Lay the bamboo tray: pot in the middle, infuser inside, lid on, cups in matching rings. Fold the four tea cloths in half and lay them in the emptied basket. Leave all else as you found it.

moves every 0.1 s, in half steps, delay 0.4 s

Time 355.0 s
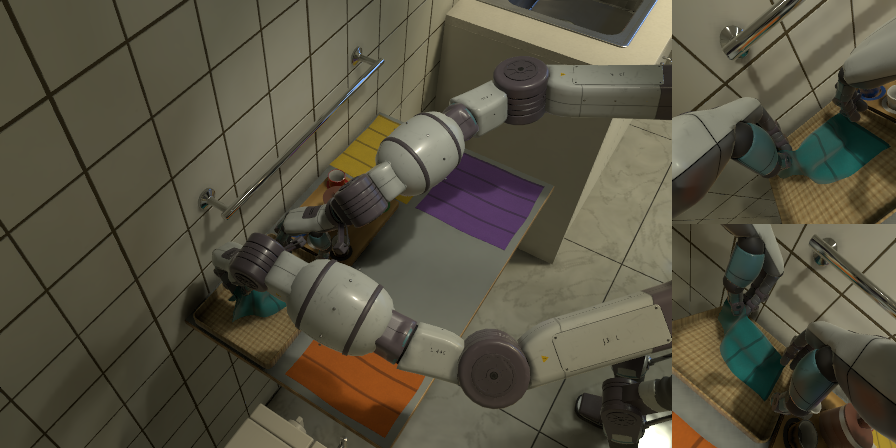C551 R472797465495600503408495538053t522523653i530595654m506597654e592731524 L439791440499600500573501431000t522452652i529432655m506435653e557752372

R470524517t500499500m500500501 L502500502
R470526515500502500500t500502500i500498500m500497500 L502502502
R472528512500502500500i500498500m500498500 L502502500500502498500
R473530508500502498500t500500501i500500501 L502502502
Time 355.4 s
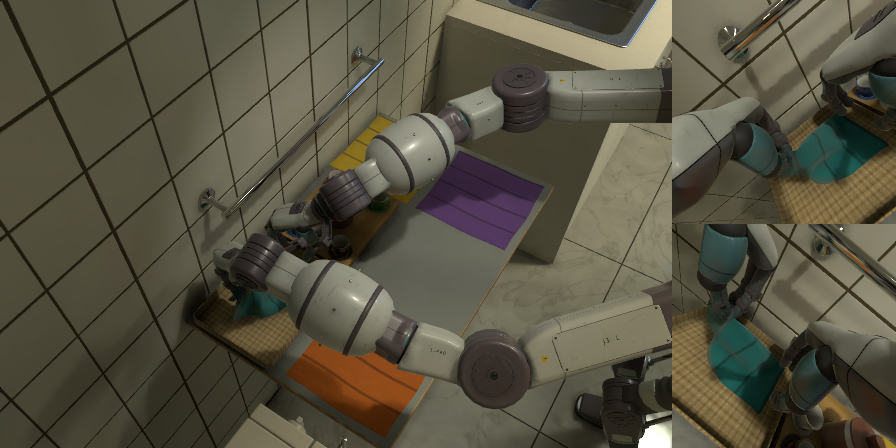C551 R465801470497600501408497539047t522524653i530591654m506592654e591732520 L440792441499600500572501430000t522452652i529432655m506435653e558753372

R478530503t500499500i500501500m500499500 L502500502500502500500
R483530496t500505500i500497500m500497500 L502502502
R489528494500500502500t500501500i500499500m500499500 L502502502500502500500
R493522491t500503500i500498500m500499500
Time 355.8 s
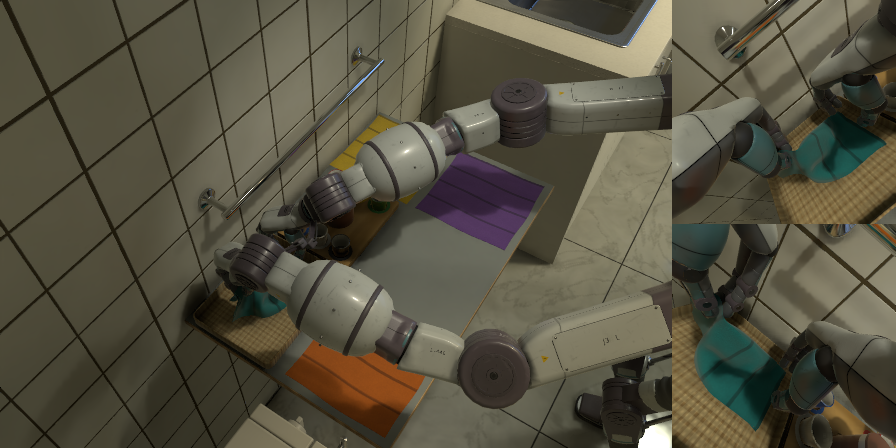C551 R459806473499600501408499540044t522525653i530590654m506591654e589734510 L440792441500600500571500429000t522452652i529432655m506435653e558753372

R495516497t499499500i500501500 L502502502500502500500
R497510496500500500500
hold
hold
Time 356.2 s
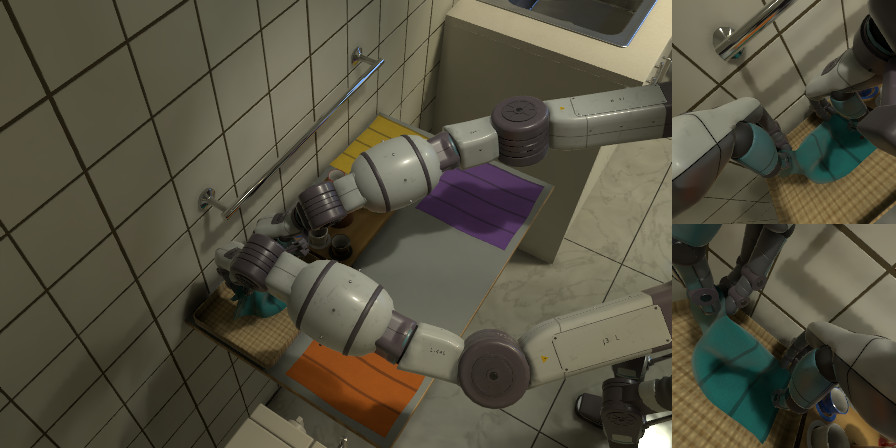C551 R456813472500600500409500540041t522527653i530589655m506589654e589737499 L441792441500600500570500428000t522452652i529432655m506435653e558753372

R500500498
hold
hold
R500502500
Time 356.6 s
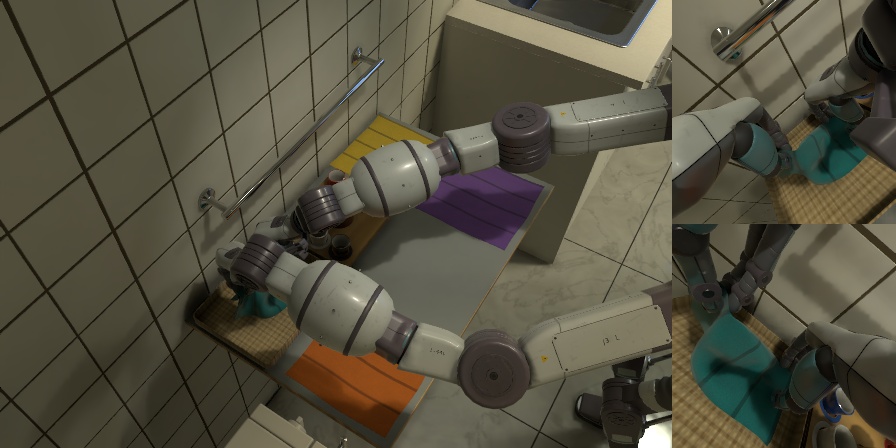C551 R455814472500600500409500540042t521527653i530589655m506589654e589738495 L441793442500600500569500428000t522452652i529432655m506435653e558753372

R500506500
R500510500
R500512500
R500510500
R500510500m500501500 Li500510496
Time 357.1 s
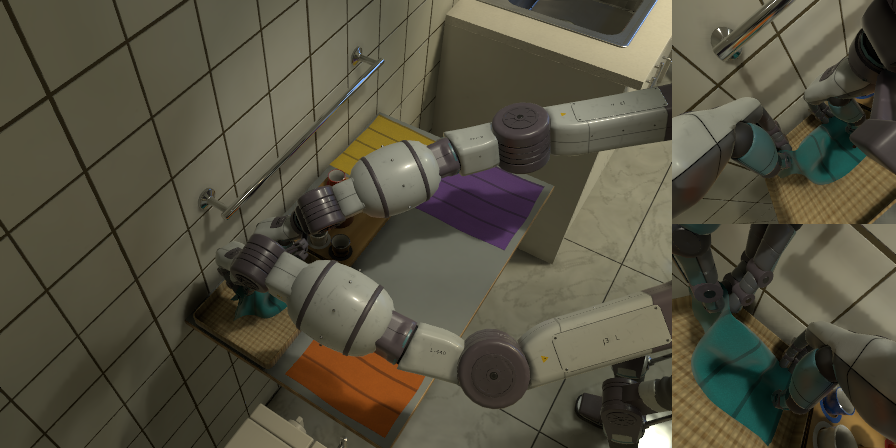C551 R455815472500600500409500540042t521527653i530589655m506589654e589738494 L441793442500600500569500428000t522452652i529432655m506435653e558753372

hold
R500508500
Rt501500500m500501501
hold
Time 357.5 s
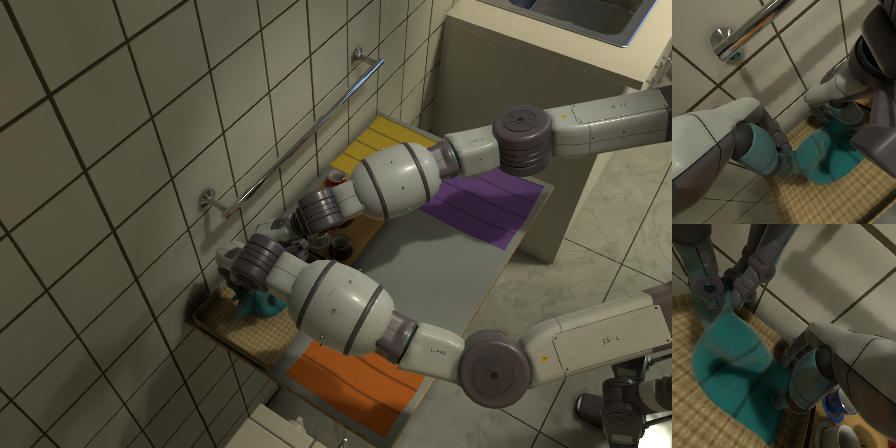C551 R455816472500600500409500540042t521527653i530589654m506589654e589738493 L441792442500600500569500428000t522452652i529432655m506435653e558753373

hold
hold
hold
hold
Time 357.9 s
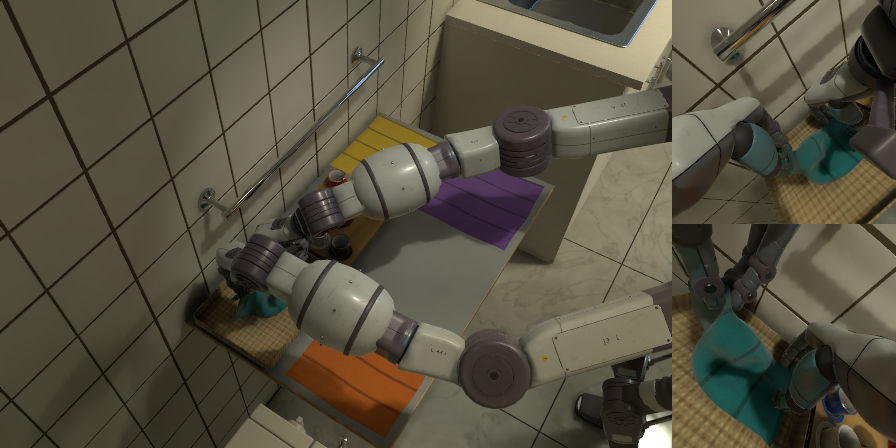C551 R455816472500600500409500541042t521527653i530589654m506589654e589738493 L441792442500600500569500428000t522452652i529432655m506435653e558753373

hold
hold
Rm500502501
Ri500500501
hold
Rt500500501
Rm499502501
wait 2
Rt500501500i500499500m500500501
Ri500499499
R500508502500500500500t500503499i500498499m500498500
R502508502
R504508501t500504499i500498500m500497499
R504506499i500499500m501499500
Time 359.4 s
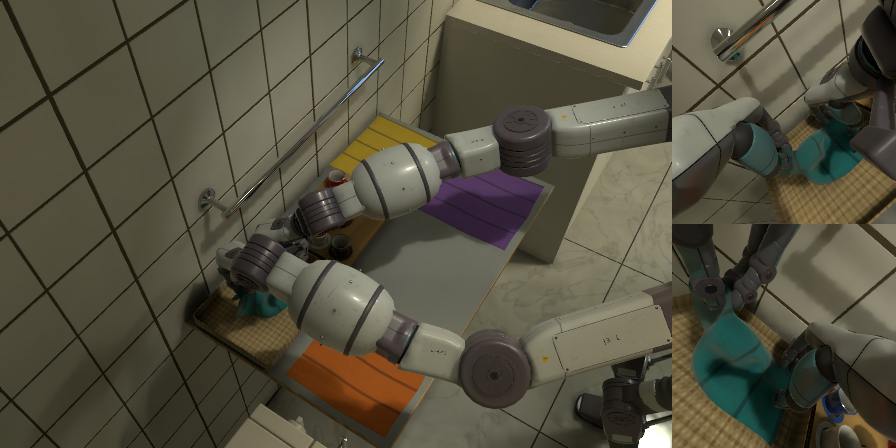C551 R455816471499600500409499540041t521527654i530589655m505589655e589738493 L441792441500600500569500428000t522452652i529432655m506435653e558753372

R504506499t500507499i500497500m501498500
R504508499t501510498i500494499m500497499
R504508499t501511498i500494499m500496499
R504506499i500494499
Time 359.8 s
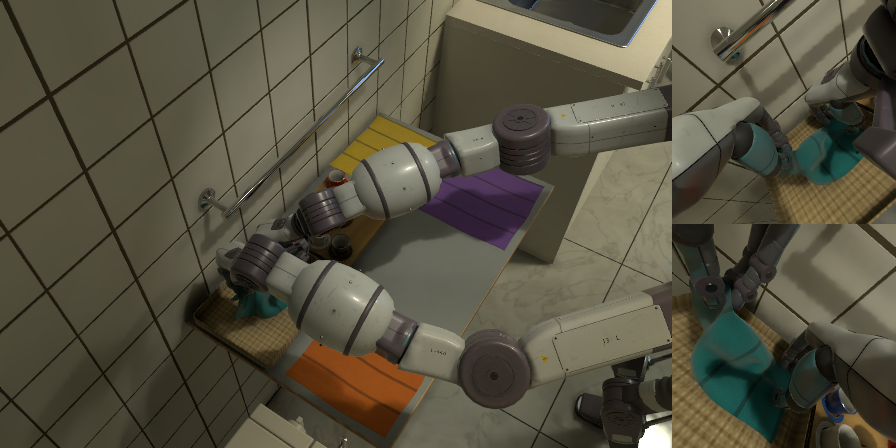C551 R455816471499600501409499540037t521529653i530587654m505587654e589739495 L441792441500600500569500428000t522452652i529432655m506435653e558753372

R504506499t500505499m500497500
R504508499t500503499i500496499m500497500
R506508499t500503499
R506508499t500503500i500497500m500498500
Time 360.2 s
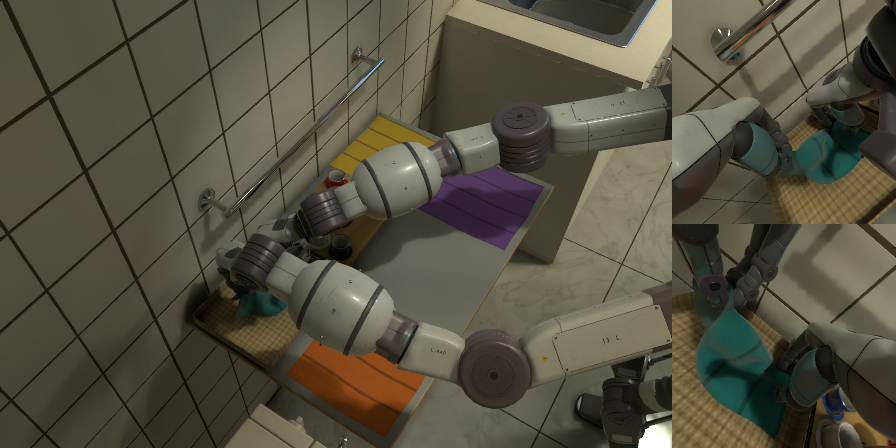C551 R456816471499600500409499540024t522538652i530582654m506584653e589739496 L441792442500600500569500428000t522452652i529432655m506435653e558753372

R504508499
R504508499t500502500i500498500m500499500
R506508497t500503500i500497500m500498501
Rm500498500
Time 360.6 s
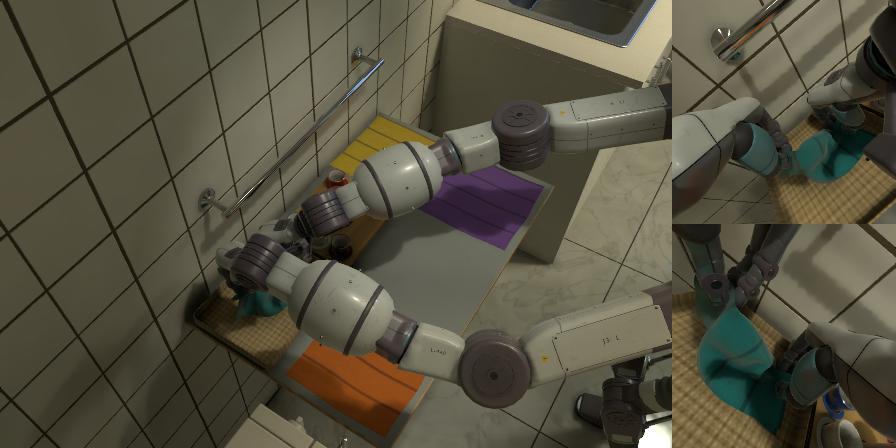C551 R457816471499600500409499541016t522543650i530578653m506581653e589739498 L441792441500600500569500428000t522452652i529432655m506435653e558753372

R504508499i500497500m500498500
R506508499t500503499i500497499m500498500
Ri500497499m500498500
Rm500498500
